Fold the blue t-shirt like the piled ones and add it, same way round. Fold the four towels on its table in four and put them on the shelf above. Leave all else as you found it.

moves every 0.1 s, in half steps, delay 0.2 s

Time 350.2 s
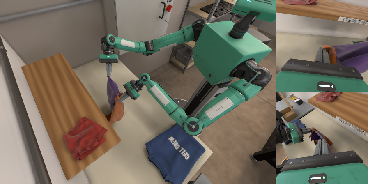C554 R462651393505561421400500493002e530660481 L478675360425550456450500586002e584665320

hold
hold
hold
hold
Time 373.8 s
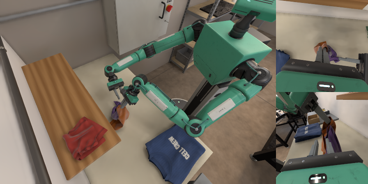C554 R481684372550530419415499448026e530658470 L483677350452583472449500586002e583661317

R504498505500500500500
hold
hold
hold
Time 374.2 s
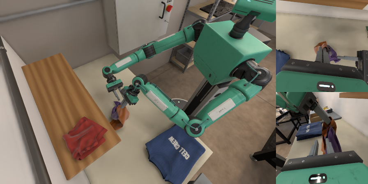C554 R481684372551531420416500446026e530658469 L483677351452583472449500586002e583661317

hold
R504496502
R504496505
hold
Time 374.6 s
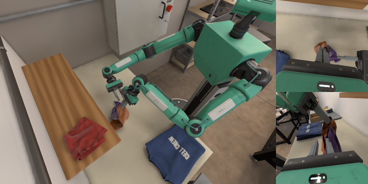C554 R481684371551531420416500446026e530658469 L483677350452583472449500586002e583661317

hold
hold
R503504493
R504508485500500500497
R507510483
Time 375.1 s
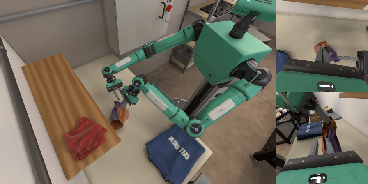C554 R481684372551531420416500446026e530658469 L483677350452583472449500586002e583661317

R509508481
R510508483
R513506483
R515506484
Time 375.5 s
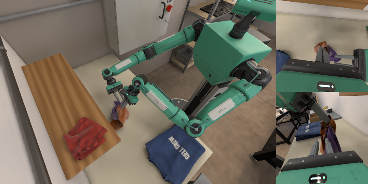C554 R482687368551531420416500446023e531658464 L483677350452583472449500586002e583661317

R515504484
R515502484
R517500486
R513500491e499494491
